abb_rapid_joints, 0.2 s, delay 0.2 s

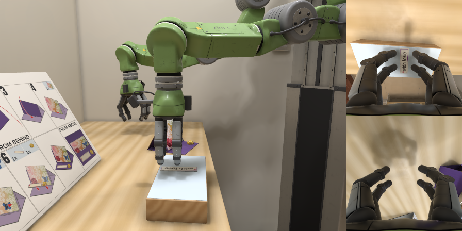R joints 19 7 54 35 138 125 -15, 535 -342 79, -6 6 -100, -67 73 9, 60, tips 18 -38 146, 18 38 147, -18 38 147, -18 -38 147. L joints -5 11 64 14 35 -108 102, 590 147 79, 0 -1 -100, -46 -89 1, 33, tips 18 24 146, 18 -24 147, -18 -24 147, -18 24 147. Torso joints 761. Base. Camera 807 667 274, -39 -90 -18, -92 40 -1
T_ROB_R: MoveAbsJ [18.8,7.2,54.4,34.8,138.2,125.4,-15.2], vmax, fine, tool0;
T_ROB_R: g_MoveTo 60.3;
T_ROB_R: Set_thumb [18.3,-38.2,146.2];
T_ROB_R: Set_index [18.4,38.1,146.9];
T_ROB_R: Set_middle [-18.4,38.4,146.9];
T_ROB_R: Set_ring [-18.4,-38.0,146.7];
T_ROB_L: MoveAbsJ [-5.4,11.3,63.9,13.7,34.9,-107.7,102.4], vmax, fine, tool0;
T_ROB_L: g_MoveTo 32.7;
T_ROB_L: Set_thumb [18.4,24.4,146.2];
T_ROB_L: Set_index [18.4,-24.3,146.6];
T_ROB_L: Set_middle [-18.4,-24.0,146.6];
T_ROB_L: Set_ring [-18.4,24.3,146.8];
Set_torso [761.4];
Set_base [0.0,0.0,0.0];

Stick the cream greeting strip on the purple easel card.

T_ROB_R: MoveAbsJ [18.8,7.3,54.4,34.8,138.2,125.4,-15.2], vmax, fine, tool0;
T_ROB_R: g_MoveTo 60.1;
T_ROB_R: Set_thumb [18.3,-38.5,146.2];
T_ROB_R: Set_index [18.4,38.4,146.9];
T_ROB_R: Set_middle [-18.4,38.9,146.8];
T_ROB_R: Set_ring [-18.4,-38.1,146.7];
T_ROB_L: MoveAbsJ [-5.4,11.8,61.9,13.9,34.0,-105.9,101.5], vmax, fine, tool0;
T_ROB_L: g_MoveTo 33.0;
T_ROB_L: Set_index [18.4,-24.2,146.7];
T_ROB_L: Set_middle [-18.4,-24.3,146.6];
T_ROB_L: Set_ring [-18.4,24.5,146.9];
